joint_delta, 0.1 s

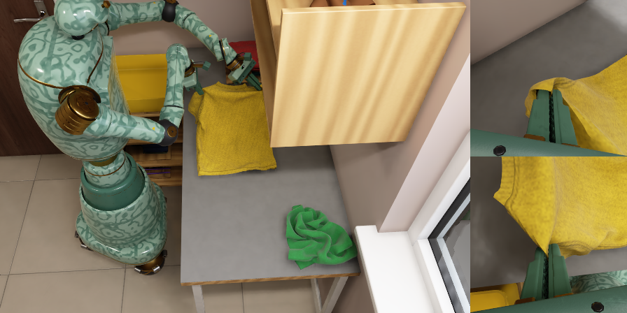R joints 54 -9 -61 97 145 146 13, 428 96 977, 35 7 -93, -1 -100 -8, 3. L joints 81 31 -89 84 60 -48 -149, 660 98 975, 66 -33 -67, -66 -69 -30, 2. Torso joints 355. Base. Camera 430 -1213 2193, 6 62 -78, 99 -10 0

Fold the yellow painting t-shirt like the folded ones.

R458483505478481447515497 L484498495487477507505498 B500500500
